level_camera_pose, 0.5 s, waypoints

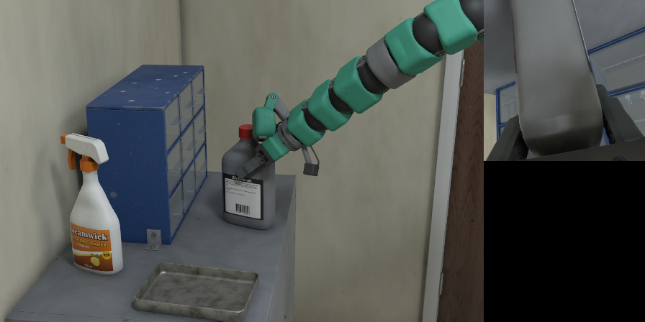R 10 514 1382, -66 67 34, -47 -1 -88, 58. Camera 1547, 0 34 94, 100 1 0
R503629596434567534453499412058

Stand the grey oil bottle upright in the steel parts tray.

R503618596434567535453500412047
